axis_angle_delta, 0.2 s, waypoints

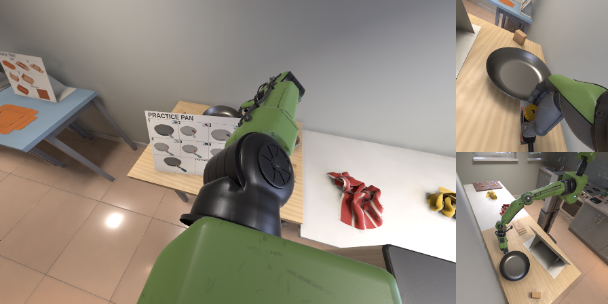R 145 -741 70, -4 11 -99, 92 -38 -8, 43, tips 15 18 125, 24 76 125, 7 76 125, -10 40 66. Base. Head -74 56. Camera 69 -70 700, 15 -54 -83, -96 -27 0

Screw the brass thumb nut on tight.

position: -0.2 -0.1 0.2; rotation: -0.42 0.08 0.90 19.6; gripper: 4.4; thumb: 0.0 0.0 0.0; index: 0.0 0.1 0.1; middle: 0.0 0.0 0.0; ring: 0.0 0.0 0.0
base: 0.0 0.0 0.0
